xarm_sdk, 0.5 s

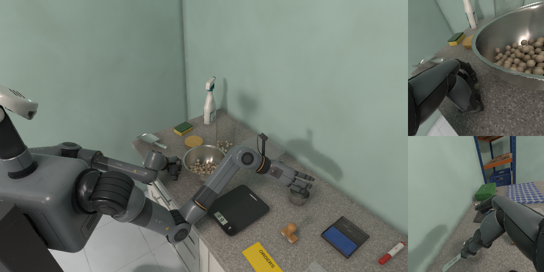R 366 -769 202, 58 -57 -58, -68 -73 5, 96, tips 17 -13 122, 29 103 124, 6 107 125, -18 107 121. L 478 -281 -1, 3 -28 -96, -99 -14 1, 16, tips 17 -24 107, 26 -69 109, 6 -44 75, -13 -40 67. Camera -339 -554 874, 78 14 -61, 17 -98 0
right.set_servo_cartesian([365.9, -768.8, 202.2, 175.5, -54.6, -39.2])
right.set_gripper_position(850)
right.move_thumb(17.2, -12.9, 121.8)
right.move_index(28.8, 103.4, 124.3)
right.move_middle(5.6, 107.3, 124.8)
right.move_ring(-18.0, 107.0, 121.0)
left.set_servo_cartesian([478.1, -281.3, -0.9, 179.6, -16.4, -82.0])
left.set_gripper_position(145)
left.move_thumb(17.2, -23.6, 107.4)
left.move_index(26.0, -69.2, 109.0)
left.move_middle(5.6, -43.8, 74.9)
left.move_ring(-13.1, -40.2, 67.1)

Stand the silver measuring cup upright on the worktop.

right.set_servo_cartesian([366.1, -768.9, 202.2, 175.5, -54.6, -39.2])
right.move_thumb(16.4, -13.3, 121.7)
right.move_index(29.4, 106.2, 123.1)
right.move_middle(5.6, 107.5, 124.8)
right.move_ring(-18.3, 107.2, 120.9)
left.set_servo_cartesian([479.0, -283.6, -1.7, 179.7, -16.5, -82.0])
left.set_gripper_position(70)
left.move_thumb(16.9, -28.7, 107.7)
left.move_index(24.7, -61.2, 109.0)
left.move_middle(5.6, -43.8, 75.7)
left.move_ring(-13.1, -40.4, 67.5)
